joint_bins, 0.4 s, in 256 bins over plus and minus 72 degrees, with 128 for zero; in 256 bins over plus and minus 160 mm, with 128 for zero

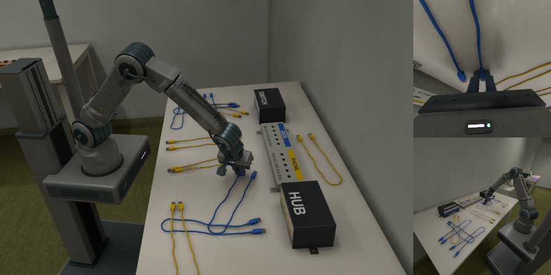R joints 16 38 11 102 25 42 -103, 594 13 15, 9 38 -92, -97 23 0, 13. Torso joints 408. Base. Camera 753 -987 816, -22 81 -54, 97 21 -8

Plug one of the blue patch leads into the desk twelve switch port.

125 121 127 128 128 132 136 0 128 128 128 128
